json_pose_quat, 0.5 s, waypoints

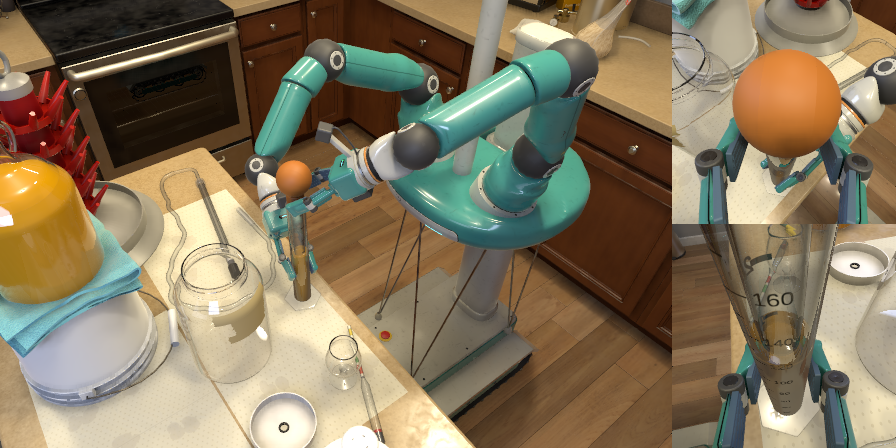R 628 95 97, 16 87 -47, 98 -18 0, 34. L 622 96 286, 57 -60 -56, -72 -69 0, 58. Camera 986 717 886, -42 -60 -68, -81 58 -1
{"right": {"position": [0.628, 0.095, 0.097], "rotation": [0.330, -0.659, -0.548, -0.394], "gripper": 0.034}, "left": {"position": [0.622, 0.096, 0.286], "rotation": [0.187, 0.811, -0.347, 0.433], "gripper": 0.058}}

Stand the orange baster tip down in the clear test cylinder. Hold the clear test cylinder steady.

{"right": {"position": [0.629, 0.094, 0.098], "gripper": 0.068}, "left": {"position": [0.569, 0.151, 0.337]}}
